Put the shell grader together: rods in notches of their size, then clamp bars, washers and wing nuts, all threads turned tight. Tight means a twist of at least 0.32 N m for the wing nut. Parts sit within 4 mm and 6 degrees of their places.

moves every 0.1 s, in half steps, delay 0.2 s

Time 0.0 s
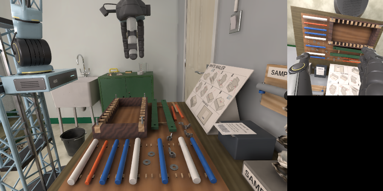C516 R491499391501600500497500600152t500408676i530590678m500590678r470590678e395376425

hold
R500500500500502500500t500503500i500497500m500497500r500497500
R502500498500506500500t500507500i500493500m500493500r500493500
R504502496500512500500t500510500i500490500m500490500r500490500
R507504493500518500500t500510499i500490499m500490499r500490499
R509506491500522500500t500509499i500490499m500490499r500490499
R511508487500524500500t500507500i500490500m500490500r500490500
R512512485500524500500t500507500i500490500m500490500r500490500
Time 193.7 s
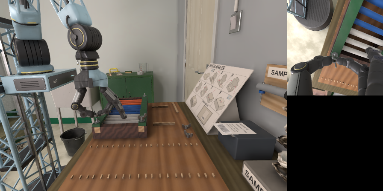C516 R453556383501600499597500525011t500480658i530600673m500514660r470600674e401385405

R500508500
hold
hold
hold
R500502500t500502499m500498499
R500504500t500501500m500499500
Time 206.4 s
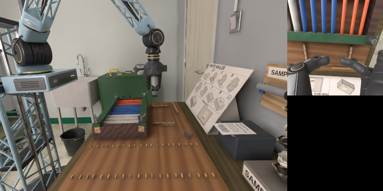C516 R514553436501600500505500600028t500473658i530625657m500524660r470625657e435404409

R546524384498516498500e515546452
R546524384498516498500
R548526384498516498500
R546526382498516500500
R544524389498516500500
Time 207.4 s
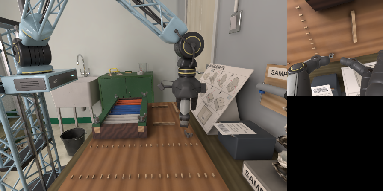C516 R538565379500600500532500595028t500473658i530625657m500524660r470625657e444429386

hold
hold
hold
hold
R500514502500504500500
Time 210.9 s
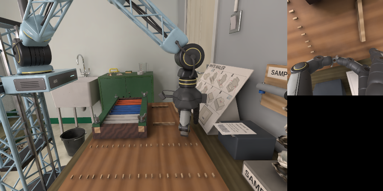C516 R537572379501600500538500592011t500480658i530607670m500514660r470602673e446433386

R420452597e459414549
R416456599e457418551
R416456597i500498501e457424553
R416458597e455428553
R416458599e456432555
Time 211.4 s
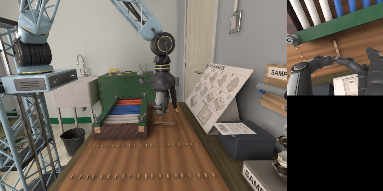C516 R517561402502600499538500592011t500480658i530602673m500514660r470601673e436412396

R416460601e456436557
R416462601e454440559
R416466601e454446559
R416468601e452450559
R416472601
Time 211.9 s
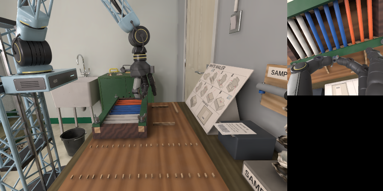C516 R497552425502600499538500592011t500480658i530600674m500514660r470600673e424394411

R414478602
R414484602
R414492604500498502500
R418506597
R427520588
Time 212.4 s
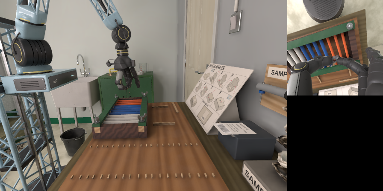C516 R472545452502600499538500592011t500480658i530600674m500514660r470600673e411382428

R443524568
R462522544502500502500
R480514522
R493508509
hold
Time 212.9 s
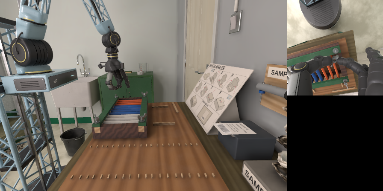C516 R457550470501600499538500593011t500480658i530600674m500514660r470600673e410379440

hold
hold
R500508498
R500520500
R502528500
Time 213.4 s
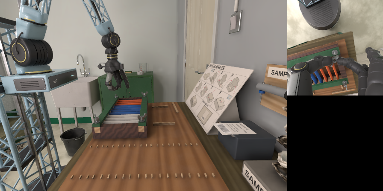C516 R457550471501600500538500593011t500480658i530600674m500514660r470600673e411379441

R502530500
R500526500
R498518500
R500512500
R500508498
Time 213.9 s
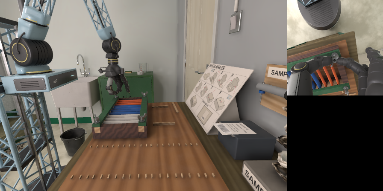C516 R457557470500600500538500593011t500480658i530600674m500514660r470600673e417383442

hold
hold
R500500500
hold
Rt500502499m500496498
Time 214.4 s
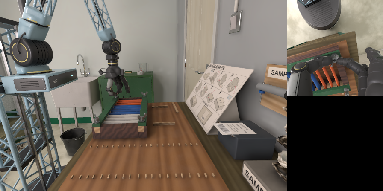C516 R457558470501600500538500593011t500480658i530600674m500514660r470600673e419384443

R500502500t500501500m500499500
R500504500t500499500m500501500
hold
Rt500499500
Rt500498500m500501500
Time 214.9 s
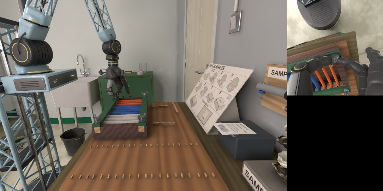C516 R457559470501600500538500593013t500480658i530600674m500516660r470600673e420384443

Rt500496500m500503500
Rt500494500i500508495m500508499r500508496
Rt500496500i500515490r500515491
Rt500498500i500516490m500504500r500516489
Ri500513491r500514490
Ri500509493r500510492
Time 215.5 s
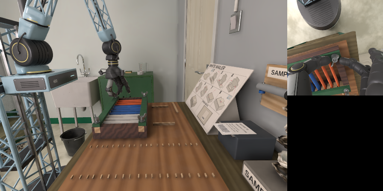C516 R457559470501600500538500593025t500474658i530610668m500523660r470611668e420384443

Ri500507494r500506495
R500498500i500505496r500502498
R500496500r500505496
R500484500t500501500i500502499
R500472500r500503497
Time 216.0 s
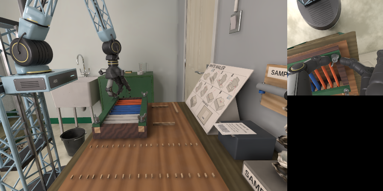C516 R457559470501600500538500593026t500474658i530624658m500523660r470621661e420384443

R498456500
R498448500
R500450500
R500462500
R500480500
